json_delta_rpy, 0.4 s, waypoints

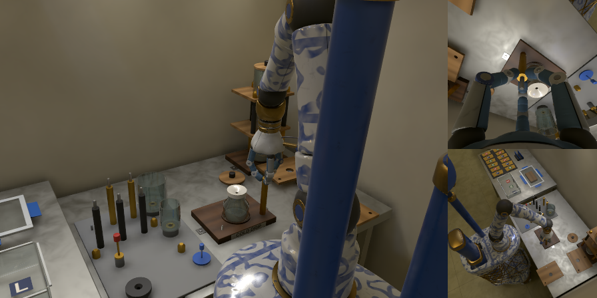R 401 -155 144, 0 -2 -100, -6 100 -2, 12, tips 0 -14 145, 12 7 144, -11 8 144. Base. Camera -299 462 676, 75 -51 -43, -55 -84 3

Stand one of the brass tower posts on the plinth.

{"arm": {"position": {"x": -0.2, "y": -0.1, "z": -0.2}, "rotation": {"roll": 0.5, "pitch": 0.2, "yaw": -51.1}, "grip": 0.00, "thumb": {"thumb_x": 0.0, "thumb_y": 15.2, "thumb_z": -8.0}, "index": {"index_x": -17.4, "index_y": -11.6, "index_z": -12.0}, "middle": {"middle_x": 17.3, "middle_y": -11.3, "middle_z": -12.0}}, "base": {"forward": -0.1, "left": 0.2, "turn_left": 0.0}}
